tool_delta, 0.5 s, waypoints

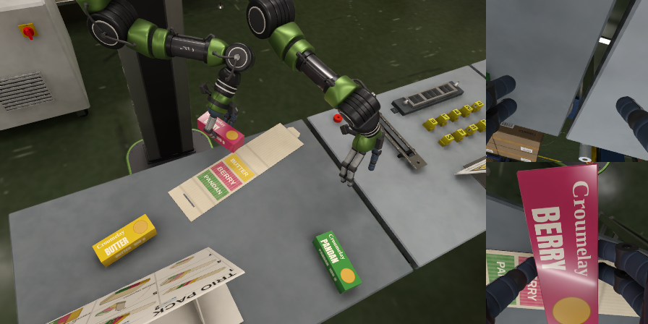R -10 759 644, 0 100 1, 63 0 78, 46, tips 0 -32 145, 12 32 146, -12 32 146. L 398 754 501, 9 93 -36, 83 13 55, 92, tips 0 55 145, 12 -54 147, -12 -54 147. Base. Camera 857, 6 82 57, 100 -8 0

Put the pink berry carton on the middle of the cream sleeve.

R500500500500500500485t500510498i500492499m500492499 L500500499500500500501t500500500i500501500m500501500 B593554401
